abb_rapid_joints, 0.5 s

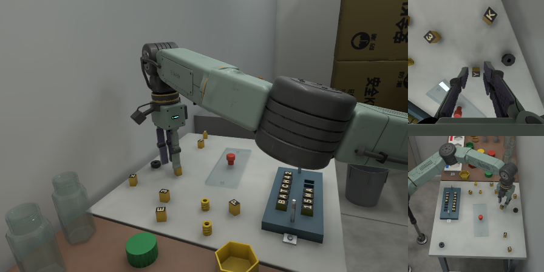R joints -61 105 84 78 76 99 -92, 770 203 50, 0 0 -100, 96 -28 0, 32. Torso joints 475. Base. Camera 319 585 332, 62 -70 -36, -76 -65 -5
MoveAbsJ [-61.3,105.4,84.0,78.3,75.8,98.6,-92.4], vmax, fine, tool0;
g_MoveTo 31.9;
Set_torso [475.0];
Set_base [0.0,0.0,0.0];

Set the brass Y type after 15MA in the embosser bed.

MoveAbsJ [-61.7,104.3,84.9,79.5,76.6,97.3,-92.6], vmax, fine, tool0;
